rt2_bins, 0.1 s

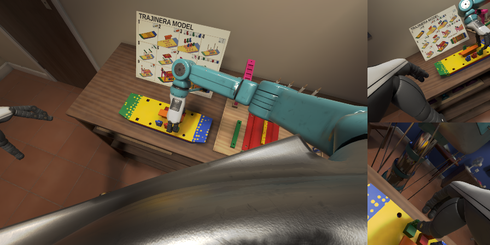R 369 -74 94, -2 7 -100, -79 61 6, 18, tips 15 30 124, 21 63 125, 4 63 125. L 375 327 263, -16 -25 -96, -84 54 0, 96, tips 15 12 123, 21 -106 124, 4 -106 125. Base. Head -17 63. Camera 87 -19 681, 43 -13 -89, -30 -96 0

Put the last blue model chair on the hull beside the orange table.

0 129 122 140 128 128 117 208 128 128 128 128 128 128 128 128 128 128 128 128 128 128 128 0 128 128 128 128 128 128 128 128 128 128 128 128 128 128
